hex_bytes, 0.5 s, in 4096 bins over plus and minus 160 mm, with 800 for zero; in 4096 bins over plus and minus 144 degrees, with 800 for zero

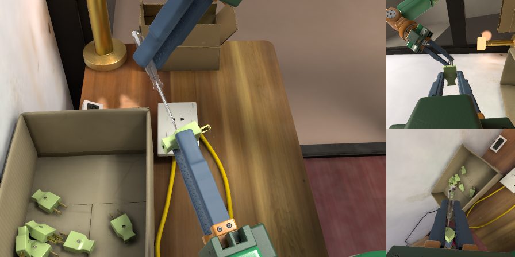R -41 338 401, -57 78 -26, 61 61 51, 12. L -3 380 304, -36 -32 88, -11 95 30, 25. Camera 642, 1 75 66, 100 -1 0

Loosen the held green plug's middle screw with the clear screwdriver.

7D47FE8047FE7F9806FF27FE8067FF7FD8004FBFFF
